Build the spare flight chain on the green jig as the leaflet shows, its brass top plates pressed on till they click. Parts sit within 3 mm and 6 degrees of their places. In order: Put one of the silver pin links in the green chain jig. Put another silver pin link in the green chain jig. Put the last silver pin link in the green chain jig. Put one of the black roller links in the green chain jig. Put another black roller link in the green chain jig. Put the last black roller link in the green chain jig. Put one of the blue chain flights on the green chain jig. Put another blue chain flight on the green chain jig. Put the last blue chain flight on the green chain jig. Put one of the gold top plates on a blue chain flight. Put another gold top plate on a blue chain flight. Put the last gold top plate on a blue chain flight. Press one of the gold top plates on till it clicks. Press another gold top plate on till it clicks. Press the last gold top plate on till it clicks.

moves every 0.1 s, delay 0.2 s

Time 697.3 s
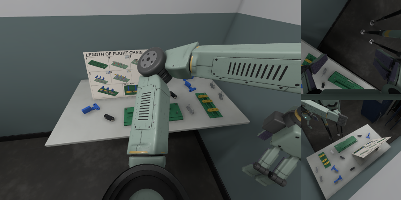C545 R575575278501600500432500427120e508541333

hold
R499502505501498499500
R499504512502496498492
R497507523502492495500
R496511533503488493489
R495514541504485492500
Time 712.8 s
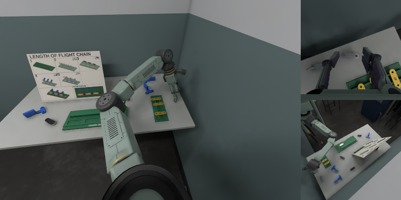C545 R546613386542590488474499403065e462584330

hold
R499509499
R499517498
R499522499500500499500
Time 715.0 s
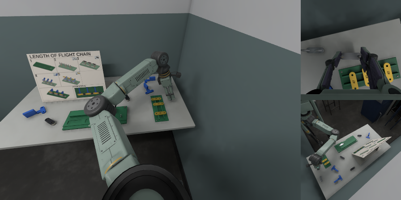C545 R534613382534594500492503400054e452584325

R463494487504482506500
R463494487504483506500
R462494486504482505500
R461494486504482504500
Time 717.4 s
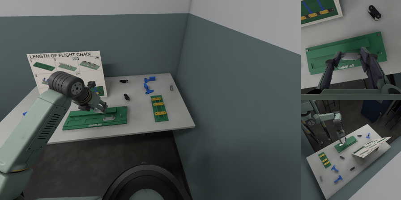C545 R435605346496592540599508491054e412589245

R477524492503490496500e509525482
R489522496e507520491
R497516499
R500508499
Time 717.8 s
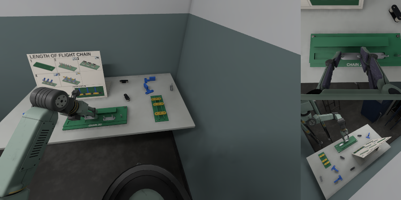C545 R421614341496590544599499512054e415599234

R501503500
hold
R500500500
R500499500500499500500
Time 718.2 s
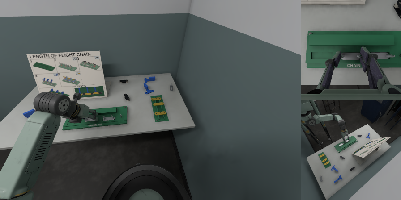C545 R421617341495590544599500512054e416602233

hold
hold
R500504500
R500508500500500501500
R500507500
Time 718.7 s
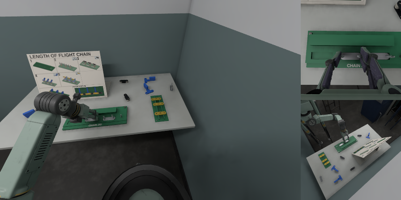C545 R421617341495590544599500513054e416602233

hold
hold
R500500500500500500511
hold
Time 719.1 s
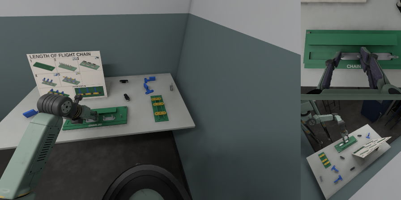C545 R421620341494590544599501512054e417603233

hold
hold
hold
hold
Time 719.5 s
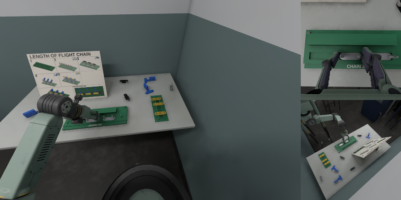C545 R421620341494590544599501512065e417603233

R500491500
R501481501500501500500
R506471504499503501500
R515469510498506503500
R528475518497511505500
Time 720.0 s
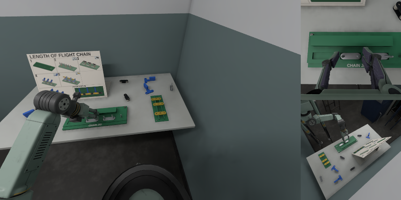C545 R421616341494590544599501512065e416601233

R539484525496515506500
R544492528496517506500
R545496529496518506500
R545498529496518506500
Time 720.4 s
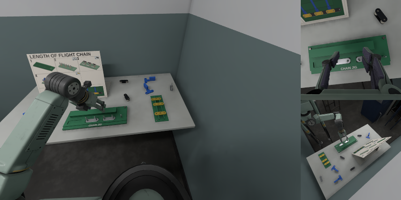C545 R433605349495591540600508495065e412591245

R545498528496518506500
R545498528497518505500e507488547
R546498529498518504500
R546499530498519503500
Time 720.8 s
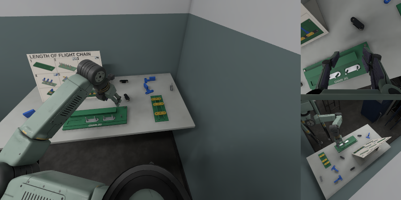C545 R452604361496593535594516469065e412582264

R547500529498519503500
R546500529499519503500
R546501529499519502500
R546501530499520501500
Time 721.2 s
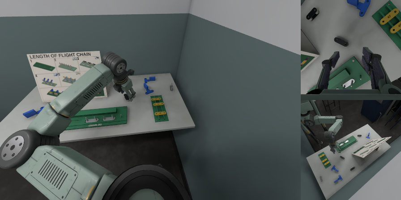C545 R471604373501595533581518445065e417578284

R546502529499519500500
R546502529499520500500e527502539
R545502528499519499500
R544503527498519497500
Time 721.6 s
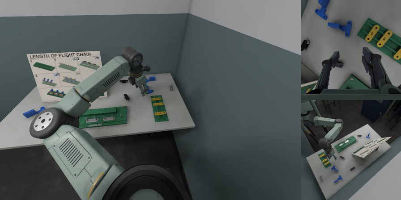C545 R491605385508595529563518424065e427575301

R543503526497519497500
R542504526497518496500
R542504526497518495500
R540505525497518493500
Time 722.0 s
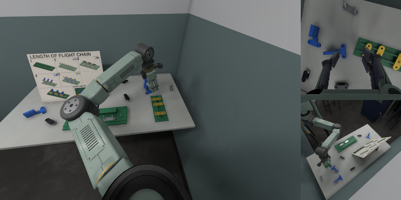C545 R509606396518596522540513409065e440575316

R539504524496517493500
R538505523496517492500
R539505523497517492500
R537507523498516491500
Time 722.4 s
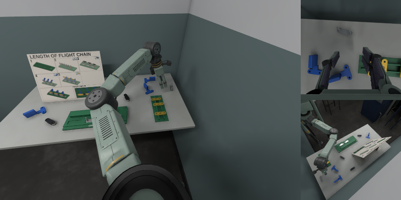C545 R523608405529595511519506402065e455576327

R535509522498515492500
R527512516499511493500
R518512511500507495500
R507508505
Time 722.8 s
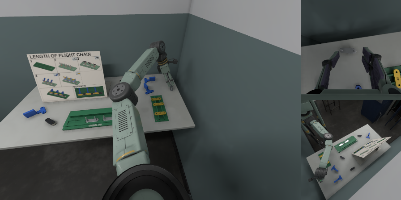C545 R541611415542591497493499400065e475576336

R502502502
hold
R499500501500500500500
hold
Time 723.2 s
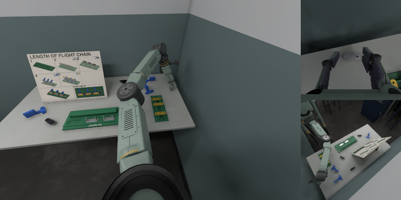C545 R544614417545589495490500401065e482577338

R500500500
R500501499
R499507499
R499515499
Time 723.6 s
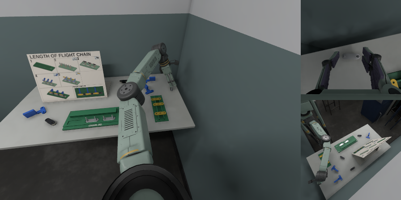C545 R544614417545589495489500401065e483577338

R499520499
R500520499500500500460
R500513500500500500460
R500505501500500500460
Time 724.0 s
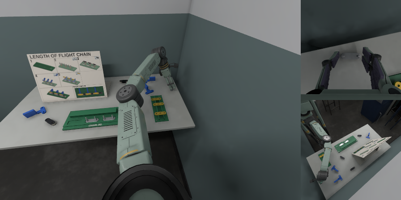C545 R543620416545589495489500401065e481580338

R500501501500500500460
R500500500500500500490
R500500500500500500490
R500500500500500500490
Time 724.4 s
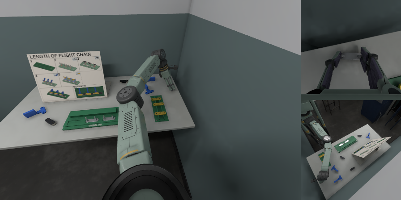C545 R543622417545589495489500401054e481581337

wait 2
R498491499500499501500
R493482496501497502500
R479476489502493504500
R464478482502488507500
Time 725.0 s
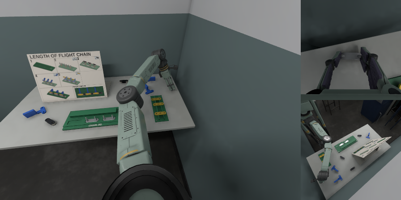C545 R543621417545589495490500401054e481581337

R454482477502484508500e447498480
R454489475502483509500
R452493474503482509500
R451494474504482508500
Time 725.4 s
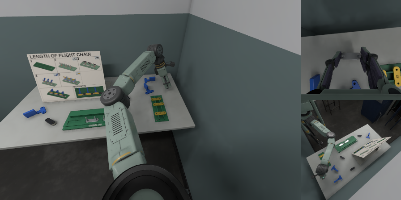C545 R533613412538592503502503400054e464578332

R449493473504481507500
R448493473504481506500
R447494472503481506500
R448495472503481505500
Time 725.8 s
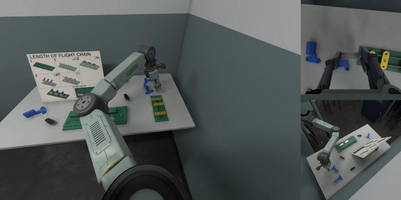C545 R511610400523595518530511405054e444578320

R447495472503480503500
R447495472502481502500
R446496471501481501500
R447496471501481501500
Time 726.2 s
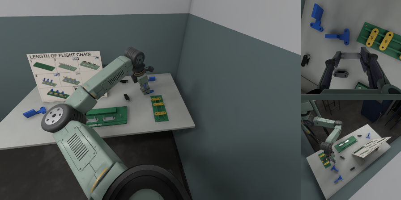C545 R490607388511595528553519417054e429576304

R448497472501481500500e480510459
R447497471501481499500
R447498471501482498500
R448498472501482498500
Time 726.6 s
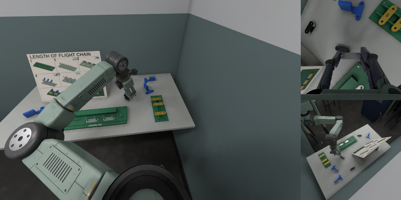C545 R471606378503595532571521433054e418577286

R448499472502482497500
R448499471503482496500
R449500471503483495500
R448500471504483495500e498515456
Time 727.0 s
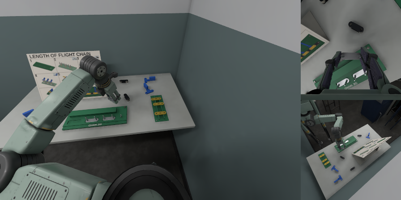C545 R446605365496594535588519457054e413580267

R449500472504483494500e501518461
R448501471504483493500e503517461
R448503471504483493500
R449504472505483493500
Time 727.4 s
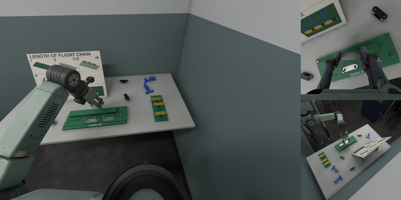C545 R428605354495592538596515477054e411587249

R453512474504484493500
R459520478504487494500
R474524487502492496500
R488523493501496499500
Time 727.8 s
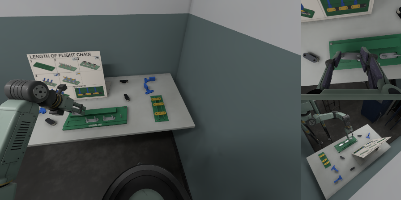C545 R404608341495590543600503505054e414594235

R497516498
R499509499
R500503500
hold
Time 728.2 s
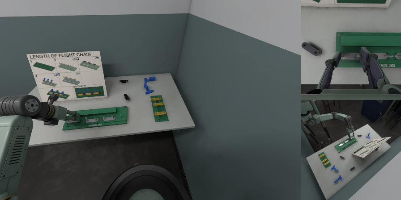C545 R397616338495589545599500512054e416601230

hold
R501502500
R501504500
R500506500
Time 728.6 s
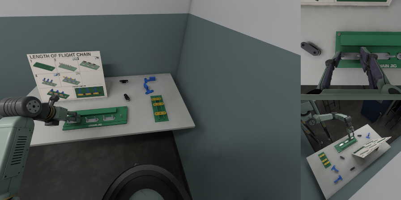C545 R397617338495589545599500512054e417601230

R499505500
R500503500
hold
hold
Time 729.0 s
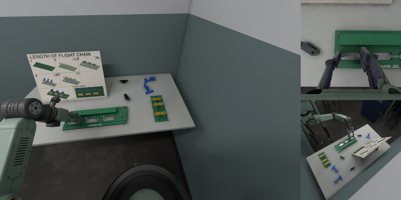C545 R397619338495589545599500512054e417602229

hold
R500500500500500500511
hold
hold
hold
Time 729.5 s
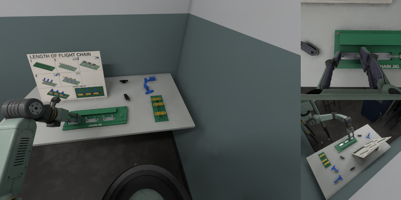C545 R397620338495589545599500512055e417602229

hold
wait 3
R500492500
R499482500
R494473500499502501500
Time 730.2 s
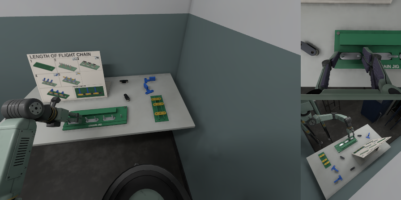C545 R397620338495589545599500512065e417602229

R487470500497505502505
R475480500496510504500
R466494501495514505508
R461504501494516505500
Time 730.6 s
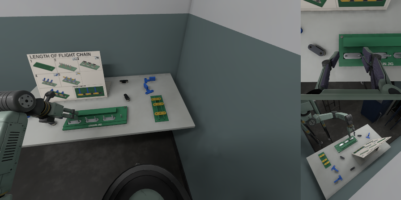C545 R395610338495590544600501509066e415595231

R460506501495517504504
R461508500497518501500
R462509500499518498503
R465511501500517496500
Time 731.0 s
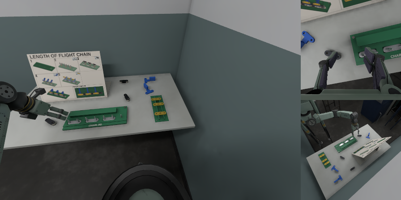C545 R380609338498593538599507487077e412588238

R468512501500515495500
R478514500501510496500
R487514500501506498500
R494511500
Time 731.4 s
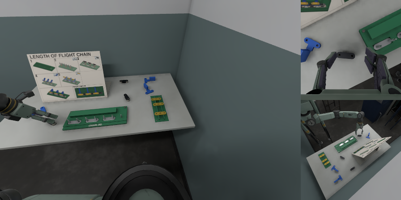C545 R365614338513593536593501463080e411584249

hold
hold
hold
R500506500
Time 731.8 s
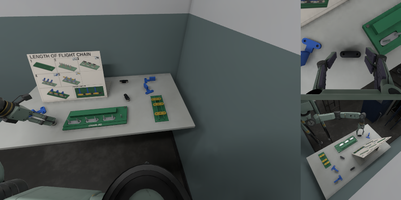C545 R362618338517592536591500458080e411585252

R500512500
R500515500
R500513500500501500460
R499509500500501500460
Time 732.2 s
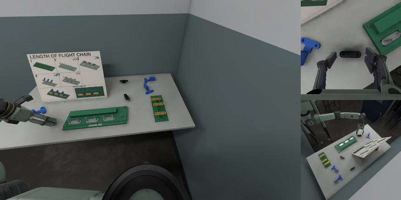C545 R362620338516592536591500458080e411586252

R498504500500500500460
R499500501500500500460
R500500500500500500490
R500500500500500500490
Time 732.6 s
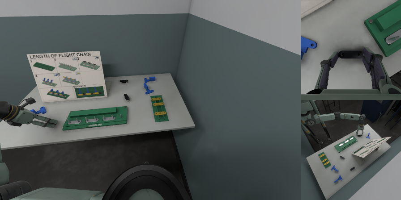C545 R362624338517592536591500458068e412588252

R500500500500500500490
R500500500
hold
hold
R501491500500499500500
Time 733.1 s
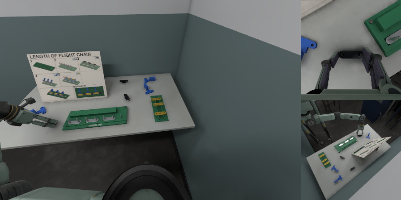C545 R362624339517592535591500458067e412588252

R503482500500498501500
R511472500499496503500e499494491
R522469500498492505500e499496484
R534473500498488506500
R542480499498485506500
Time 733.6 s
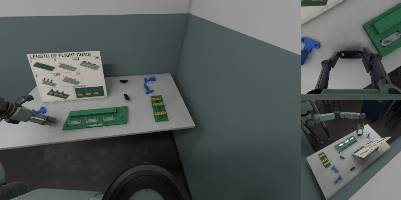C545 R363617339514592536592501460067e411586250

R547487499499483504500
R550488500500483501500
R552490500502483498500
R552492500503484495500
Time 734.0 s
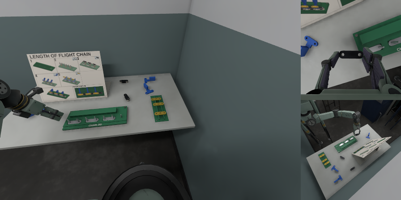C545 R379608338498594534598509480067e412586240

R551498500504485493500
R546504500504487492500e503515497
R532512501503491494500e504520497
R515517501501496496500e503515498
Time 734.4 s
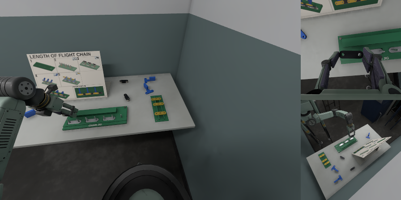C545 R400605338493593537600506503067e413588234

R504515500e502509498
R501509500e501505500
hold
hold
